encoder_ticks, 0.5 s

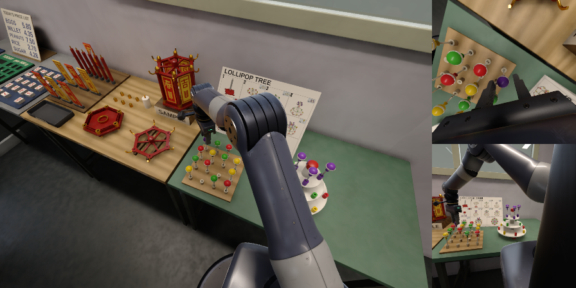R joints -48 63 50 0 68 -90, 471 450 106, 0 -1 -100, 67 75 -1, 41. Torso joints 539. Base. Camera 9 187 757, 55 26 -80, 42 -91 0
1506,2764,2611,2045,2821,1019,41,539,0,0,2048

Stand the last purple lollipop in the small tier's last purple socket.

1506,2778,2614,2045,2807,1019,19,539,0,0,2048
